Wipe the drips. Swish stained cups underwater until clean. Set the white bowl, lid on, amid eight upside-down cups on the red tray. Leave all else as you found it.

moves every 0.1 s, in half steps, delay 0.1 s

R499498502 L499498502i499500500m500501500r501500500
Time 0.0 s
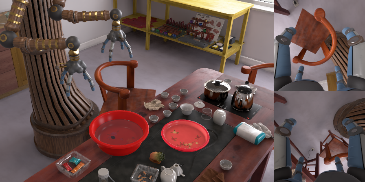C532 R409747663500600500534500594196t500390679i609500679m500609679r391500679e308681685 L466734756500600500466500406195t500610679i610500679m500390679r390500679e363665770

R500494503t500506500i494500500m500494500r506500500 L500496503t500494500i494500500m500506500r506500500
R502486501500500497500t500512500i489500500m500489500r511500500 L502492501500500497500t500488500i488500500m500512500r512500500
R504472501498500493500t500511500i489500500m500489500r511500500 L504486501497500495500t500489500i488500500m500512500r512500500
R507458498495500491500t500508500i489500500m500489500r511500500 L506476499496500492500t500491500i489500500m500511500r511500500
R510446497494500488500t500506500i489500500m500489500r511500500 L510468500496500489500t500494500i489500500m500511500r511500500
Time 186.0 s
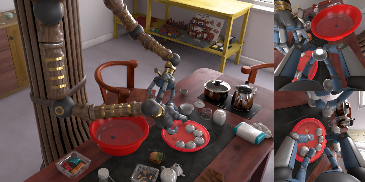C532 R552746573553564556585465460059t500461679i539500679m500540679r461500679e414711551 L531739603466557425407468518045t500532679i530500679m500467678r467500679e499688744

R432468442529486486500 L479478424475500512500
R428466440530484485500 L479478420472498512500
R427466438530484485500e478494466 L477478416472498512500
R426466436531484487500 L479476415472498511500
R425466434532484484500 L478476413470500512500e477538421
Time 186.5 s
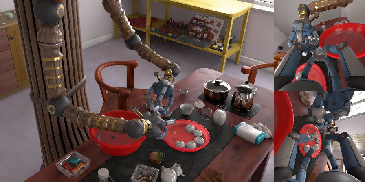C532 R535736558552538576584463461059t500461679i539500679m500540679r461500679e407713555 L526732581461533414411463527045t500532679i530500679m500467678r467500679e494699728

R426464436532484484500 L479476415470500512500
R428464440532484484500 L479478420472498511500
R435468447529484486500 L481480430475498510500
R445472453524486486500 L483484443482498508500
R460480467517490490500 L490488462487498505500
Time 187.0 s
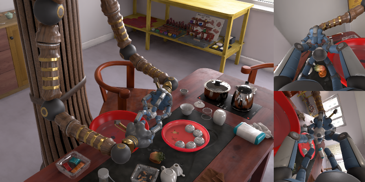C532 R516726542544508589584462461059t500461679i539500679m500540679r461500679e403710544 L520725559458506409415462537045t500532679i530500679m500467678r467500679e487708706

R476488482511494496500 L493494481490498503500
R488492495505496497500 L496496493
Re498494485
R499498503500500500500
hold
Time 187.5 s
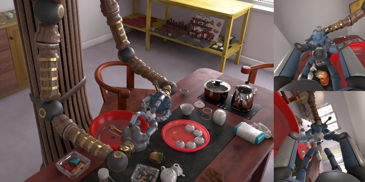C532 R512724538541500591584461462059t500461679i539500679m500540679r461500679e403708539 L519724554459500409416462538045t500532679i530500679m500467678r467500679e484710699

hold
hold
R500500507 L500498504
Li495499498m499510496r510501496
R499498505 L499498505
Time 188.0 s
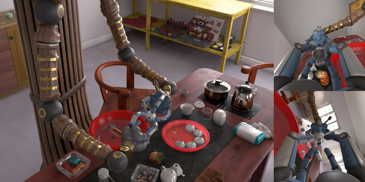C532 R512724538541500591584462462059t500461679i539500679m500540679r461500679e403708539 L519724554459500409416462538045t500532679i530500679m500467678r467500679e484710700

hold
hold
hold
R503498512t500497500i502500500m500502500r498500500 L499498503
R508500526
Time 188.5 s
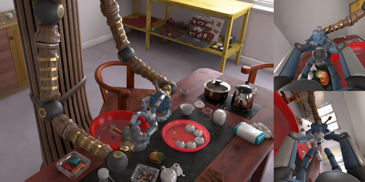C532 R512724538541500591584462462059t500461679i539500679m500540679r460500679e403708539 L519724554459500409416462538045t500532679i530500679m500467678r467500679e484710700

R515500538t500498500
R517500546
R517500546
R515500538
R510498529e501502506
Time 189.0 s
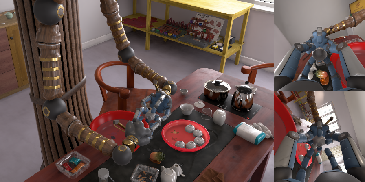C532 R517724548541500591584462462064t500458679i541500679m500541679r459500679e405710546 L520724555459500409416462538045t500532679i530500679m500467678r467500679e484710700

R507498519
hold
hold
hold
R498498504
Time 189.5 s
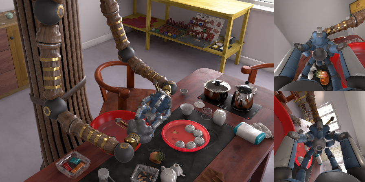C532 R518724551541500591584462462064t500458679i541500679m500541679r459500679e405711548 L520724555459500409416462538045t500532679i530500679m500467678r467500679e484710700

Rt500503500i496500500m500496500r503500500
R499498503501500502500t500505500i494500500m500494500r506500500
Rt500505500m500494500
Rt500505500i494500499m500493499r506500499
R497498502499500498500t500505500i494500499m500494499r506500499
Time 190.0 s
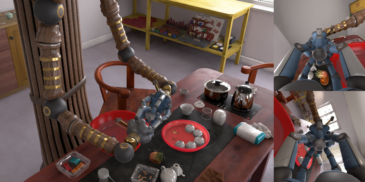C532 R518724552541500591584463462053t500463679i536500679m500536679r464500679e405711548 L520724555459500409416462538045t500532679i530500679m500467678r467500679e484710700

Rt500505500i495500500m500494500r505500500
Rt500501500i495500500m500499500r504500500
Rt500502499i497500499m500496498r503500499
Rt500505497i493500496m500492496r507500496
Lt500495498i496499498m500507497r507500497
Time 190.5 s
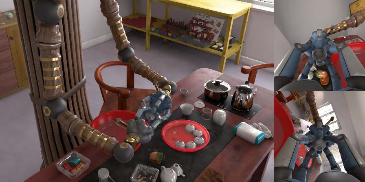C532 R518724552541500591584462462047t500466679i532500679m500532679r467500679e405711548 L520724555459500409416462538045t500532679i530500679m500468678r467500679e484710700

Lt500498499i498500499m500502499r502500499
L499498503499500498500t500501500i501500500m500499500r499500500
Lt500501500i501500500m500499500r499500500
Lt500502500i502500500m500498500r498500500
R496498498 L500498507t500502500i503500500m500498500r498500500
